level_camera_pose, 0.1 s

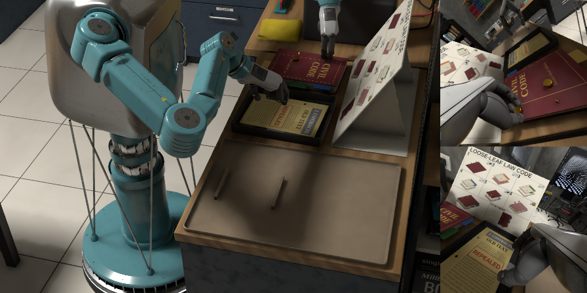R 75 1040 1470, 12 94 31, 93 0 -36, 37, tips 15 11 124, 15 82 126, 6 43 74. L 256 1096 1777, -1 100 1, -5 -1 100, 13, tips 15 -33 124, 24 -61 125, 6 -61 125. Base. Camera 1143, -3 63 78, 100 5 0
R519760618512594531593500464037t500500500i500500500m500500500 L564774694499600501495499600013t500500500i500500500m500500500 B500500500

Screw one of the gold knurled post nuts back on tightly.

Ri500501500 L564774694499600501481499598000t500496499i499502499m500502499
